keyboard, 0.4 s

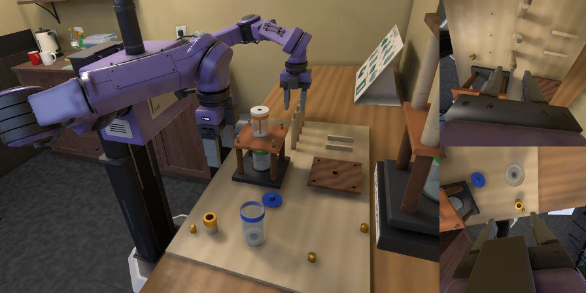R -35 362 559, 1 100 0, -39 0 -92, 70. L 211 440 922, 0 100 0, 92 0 -39, 42. Base. Camera 627, -6 53 85, 99 10 0

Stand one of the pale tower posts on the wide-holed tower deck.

R> d1 L> f12 w1
